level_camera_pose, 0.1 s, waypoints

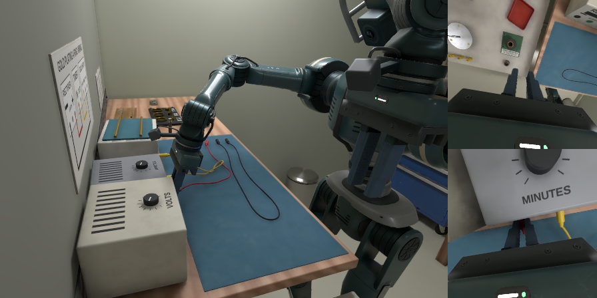R -112 405 631, -27 96 -10, -35 -1 94, 12. L 192 178 313, -9 100 -3, -34 0 94, 20. Base. Camera 453, 2 41 91, 100 -5 0
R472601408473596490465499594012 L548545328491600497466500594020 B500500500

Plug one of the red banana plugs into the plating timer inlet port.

R470601407470595490465499594000
